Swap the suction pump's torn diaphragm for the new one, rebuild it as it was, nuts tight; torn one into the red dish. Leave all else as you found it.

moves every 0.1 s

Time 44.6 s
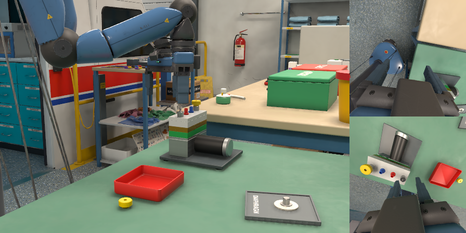C512 R506545517500600499505499400042e434508491 L489553592500600500589500454094e411512589

R516493539501518500500
R515495539501518499500
R515498538500518499500
R513503533500515500500
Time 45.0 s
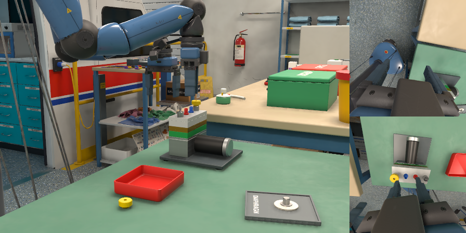C512 R513544534500600499477499403042e443503500 L489553592500600500589500454094e411512589

R511507527501512500500
R506508515501507500500
R502506505
R500503500
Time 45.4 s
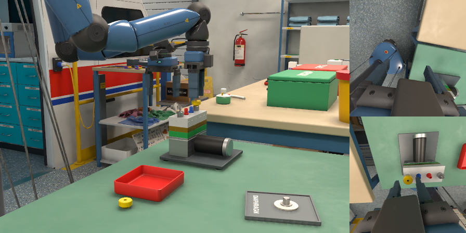C512 R516547542500600500466500406042e447500504 L490553592500600500589500454094e411512589

hold
hold
hold
R500507500
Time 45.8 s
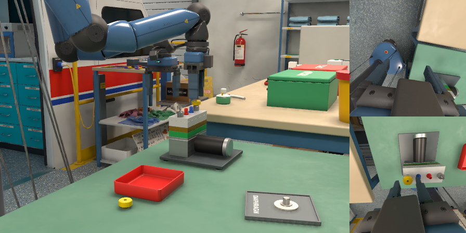C512 R516547542500600500466500406042e447501503 L489553592500600500589500454094e411512589

R500514500
R500512500
R500506500
R500503500
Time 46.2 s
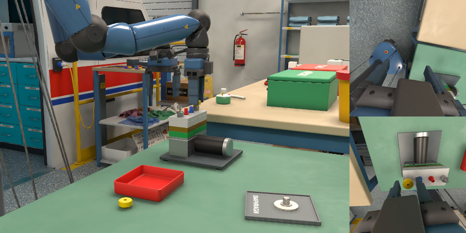C512 R516552542500600500467500406042e447501503 L489553592500600500589500454094e411512589

hold
hold
R500499500500501499474
hold
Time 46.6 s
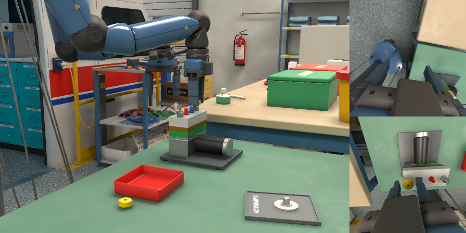C512 R516552542500600500466500406042e446501503 L489553592500600500589500454094e411512589

R499500500500500500500
hold
hold
hold
